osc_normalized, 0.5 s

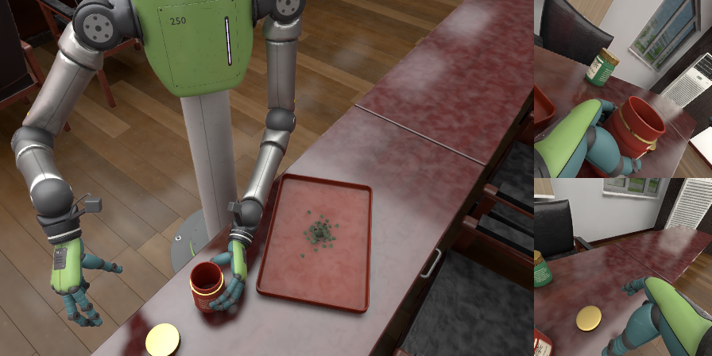R 574 -324 938, 21 40 -89, 89 -45 0, 96, tips 15 -10 124, 24 103 125, 6 104 125, -10 41 66, -21 39 60. L 569 -127 818, 29 -92 -25, -95 -30 0, 70, tips 17 -4 124, 21 -88 125, 4 -89 125, -13 -89 121, -28 -86 109. Camera 998 -115 1696, -62 20 -76, 30 95 0

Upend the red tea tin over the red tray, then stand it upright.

[0.000, 0.000, 0.000, 0.000, 0.000, 0.000, -0.99, 0.000, 0.000, 0.000, 0.000, 0.000, 0.000, 0.000, 0.000, 0.000, 0.000, 0.000, 0.000, 0.000, 0.000, 0.000, 0.002, 0.001, -0.007, 0.000, 0.000, 0.000, -0.58, -0.002, 0.296, 0.049, 0.006, -0.170, 0.012, -0.002, -0.106, 0.008, -0.001, -0.049, 0.000, 0.001, -0.012, -0.001]
